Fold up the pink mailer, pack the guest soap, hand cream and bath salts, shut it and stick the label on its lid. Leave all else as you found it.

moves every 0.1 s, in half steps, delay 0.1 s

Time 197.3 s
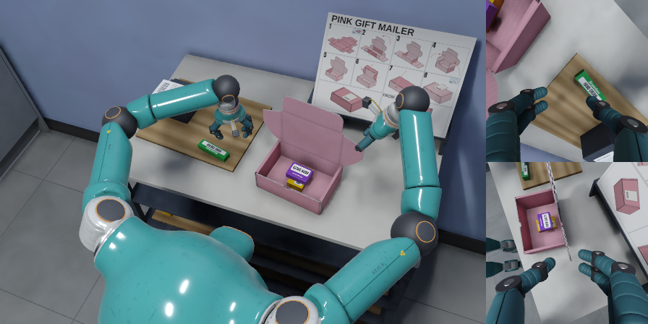C553 R562763458468591528567501574034t500474645i512525647m488525647e573735372 L467789493496599516404500472058t500538646i512463646m488463647e398742464

L460518513501454502500
L465520510500454500500
L466518508500452500500
L466518508500452500500
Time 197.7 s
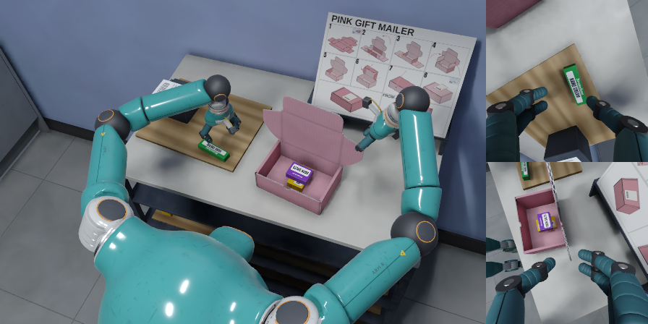C553 R562763458468591528567501574034t500474645i512525647m488525647e573735372 L458793495490598514420500439058t500538646i512463646m488463646e394744463

L468518507500454500500
L469518506500458500500
L482512504501474502500
hold
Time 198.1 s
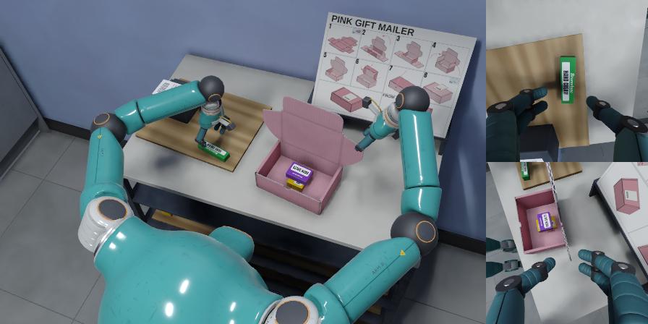C553 R562763458468591528567501574034t500474645i512525647m488525647e573735372 L452797496486598511441500419058t500538646i512463646m488463646e392746462

L500500500
hold
L500506500t500496500i500504500m500504500
L499538498t500488500i500512500m500512500
L498570496t500488500e496526495
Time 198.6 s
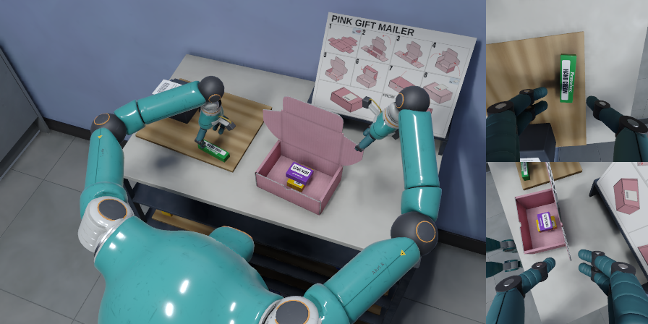C553 R562763458468591528567501574034t500474645i512525647m488525647e573735372 L452798496486598511441500419054t500536646i512464646m488465646e392748462

L498570496t500488500i500512500m500512500
L499552498499500498500t500488500i500512500m500512500
L502528499t500495500i500510500m500510500
Lt500499500i500499500m500501500
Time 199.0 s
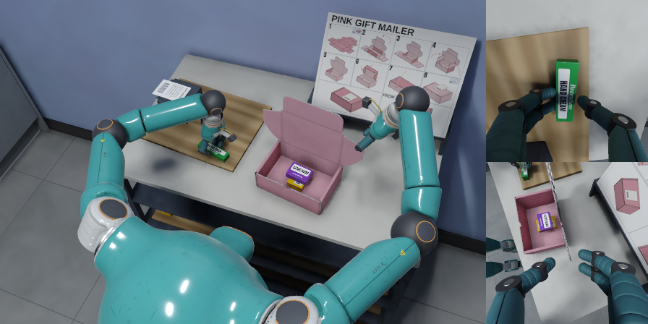C553 R562763458468591528567501574034t500474645i512525647m488525647e573735372 L452811496486598510442500419026t500522646i512478647m488478647e391752461

Lt500493497i500502498m500503498
Lt500487495i500507497m500507497
Lt500484494i500511497m500511497
Lm500511497
